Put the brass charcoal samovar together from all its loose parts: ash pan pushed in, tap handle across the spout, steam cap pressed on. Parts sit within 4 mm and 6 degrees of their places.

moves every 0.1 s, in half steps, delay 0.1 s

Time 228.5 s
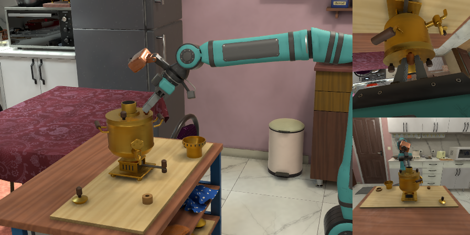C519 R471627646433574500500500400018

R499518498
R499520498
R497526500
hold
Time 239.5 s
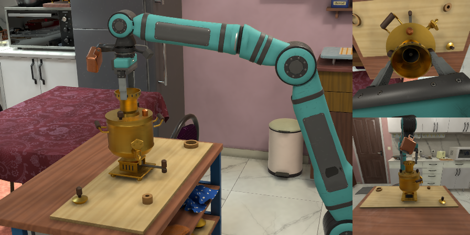C519 R457615648500600500483500402087

hold
hold
R502502499
hold
hold
R502496499
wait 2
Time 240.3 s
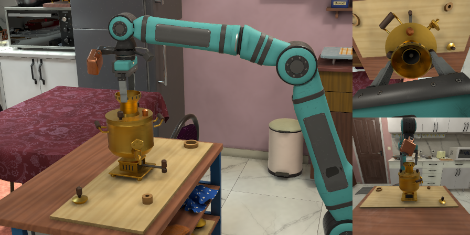C519 R457617648500600500483500402087

hold
R504498499500500500515
hold
hold
hold
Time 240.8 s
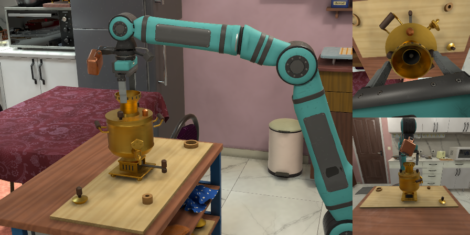C519 R458617648500600500483500402102

R502496499
R502490499
R500478497
R499452496
R495424491
R479422465
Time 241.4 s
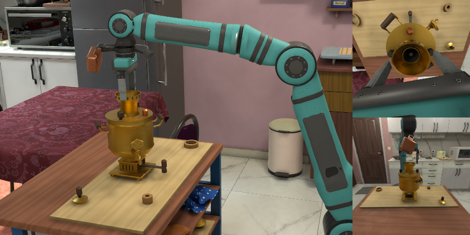C519 R457613648500600500483500402102

R458442431
R438484403
R432516395
R436546400
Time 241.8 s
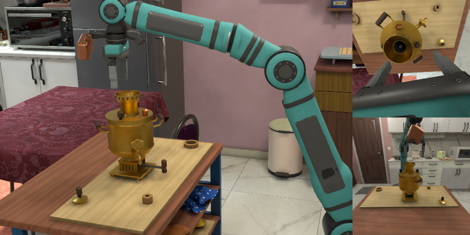C519 R450602638500600500483500402102

R444566407500500500460
R450582417500500500460
R455592426498500501460
R458600433498500501472
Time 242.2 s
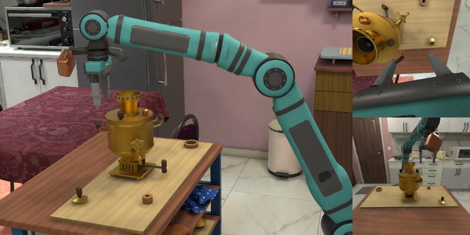C519 R439614621501600500483501401068

R462604438
R463608442
R464610447
R468610449
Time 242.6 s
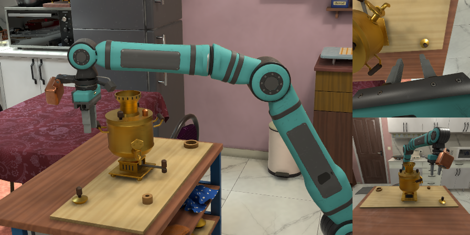C519 R431633609500600500483500401040

R471610452
R473608455
R474604459
R481582471
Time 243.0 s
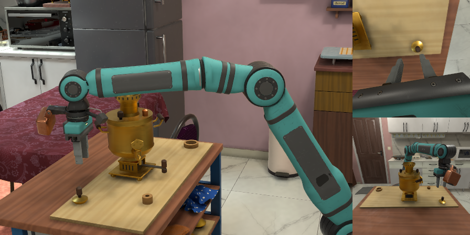C519 R424654600500600500483500401040

R489556483
R496528493
R502510499
hold
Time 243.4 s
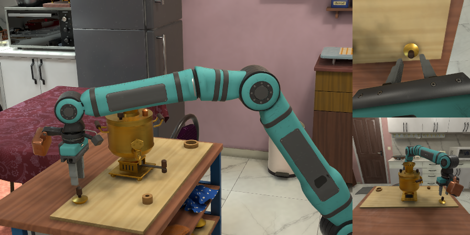C519 R421667596500600500483500401040

hold
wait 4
R503496503
hold
hold
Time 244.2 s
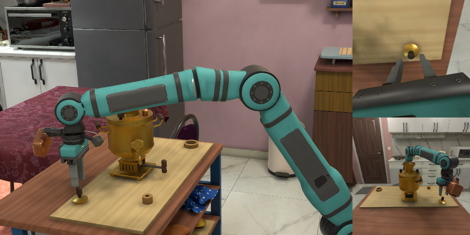C519 R422667596500600500483500401040

hold
R501506502
R501516502
R500532500
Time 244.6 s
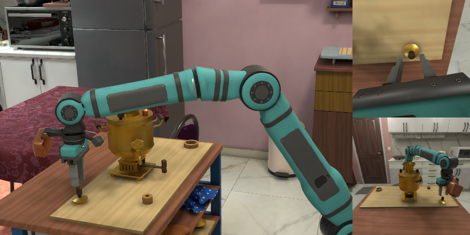C519 R422668596500600500483500401040

R500542500
R503540500
R503528500
R503512500
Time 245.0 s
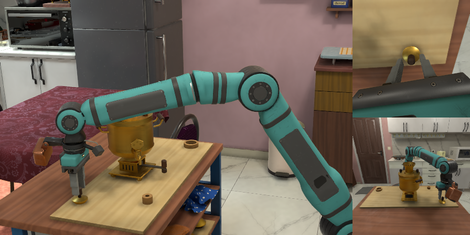C519 R421676596500600500483500401040

R501504502
hold
R501498502500500500460
hold
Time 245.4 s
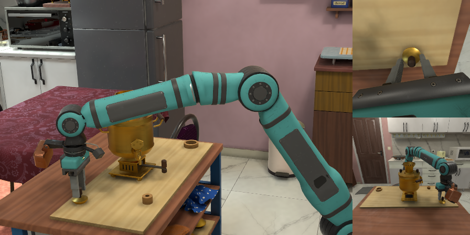C519 R421677596500600500483500401040

hold
hold
R503494500
R503484500
R504468502
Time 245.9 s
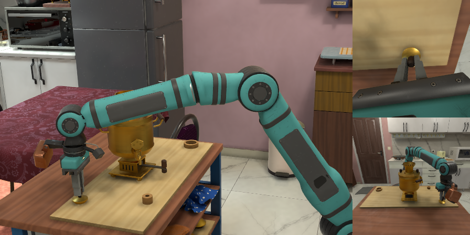C519 R421677596500600500483500401017

R508440509
R514416520
R520394530
R526386538
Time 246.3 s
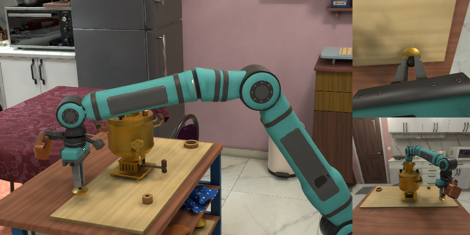C519 R422668597500600500483500401017

R530382543
R533382546
R534384547
R534386547
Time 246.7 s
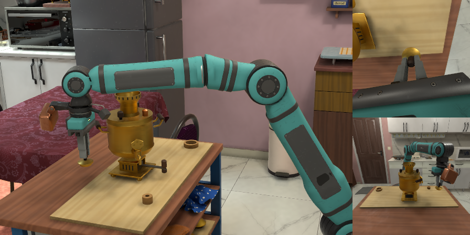C519 R427647605500600500483500402017

R536386550
R539388553
R540392558
R542396561
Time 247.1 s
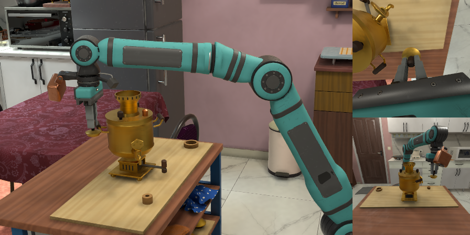C519 R434626614500600500483500401017

R548402567
R551408572
R557420582
R561436590
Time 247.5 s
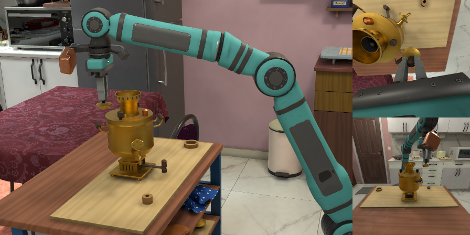C519 R442608626500600500483500401017

R566458596
R568482595
R550524570
R530558540
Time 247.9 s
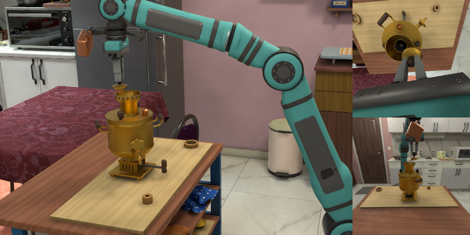C519 R454599643500600499483499402017

R510566512
R504550502
R504522499
R504506499
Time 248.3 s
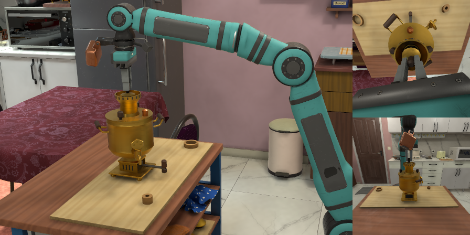C519 R457609648501600500483500401017

hold
hold
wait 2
R502496496
hold
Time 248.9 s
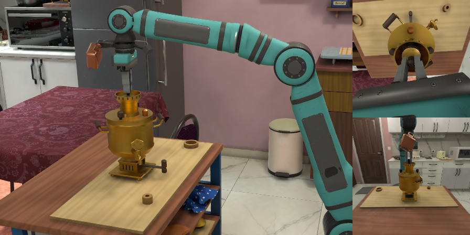C519 R457611648500600500483500401017

hold
hold
R502504499
R502510499
